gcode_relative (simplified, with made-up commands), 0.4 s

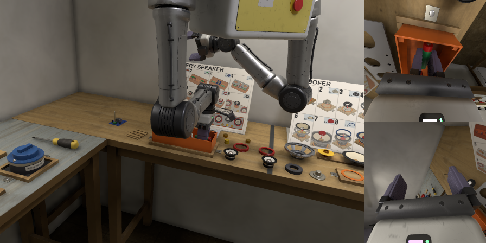R 410 -71 362, 83 52 -21, 12 -54 -83, 94. L 187 -24 53, -1 0 -100, -65 76 0, 16. Base. Camera -627 608 519, 78 -51 -37, -52 -85 7

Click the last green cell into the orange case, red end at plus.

T2 G91 G1 X-0.6 Y-0.3 Z-8.9 A0.0 B-0.4 C0.3 S8.9
